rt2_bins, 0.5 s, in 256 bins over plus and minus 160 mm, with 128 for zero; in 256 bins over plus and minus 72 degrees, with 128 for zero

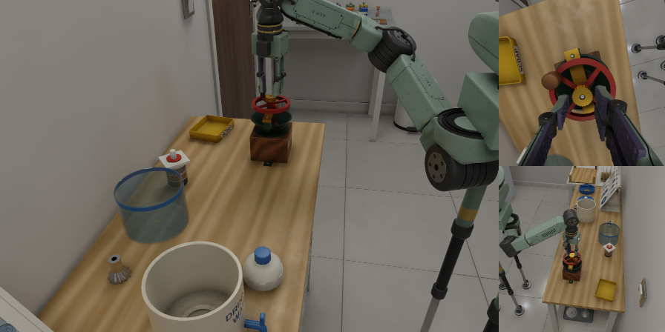R 665 -248 215, 1 0 -100, -93 37 -1, 35. Base. Camera 573 771 623, 13 -83 -55, -99 -13 -5

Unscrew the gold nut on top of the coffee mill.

0 128 128 113 128 129 126 214 128 128 128
